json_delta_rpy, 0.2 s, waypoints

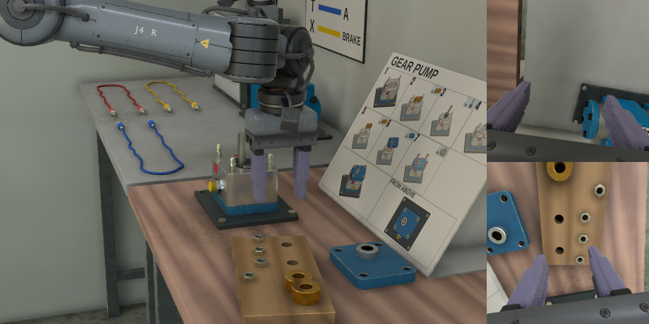R 316 -297 126, 0 0 -100, -100 3 0, 53. L 479 282 215, 0 0 -100, 0 100 0, 94. Base. Camera -37 -1259 500, 28 91 -31, 96 -29 0

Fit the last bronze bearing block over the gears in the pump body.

{"right": {"position": {"x": -4.8, "y": -52.2, "z": -11.0}, "rotation": {"roll": -0.2, "pitch": -0.3, "yaw": -0.4}}, "left": {"position": {"x": 0.0, "y": -0.1, "z": 0.0}}, "base": {"forward": -0.2, "left": -0.2, "turn_left": 0.0}}
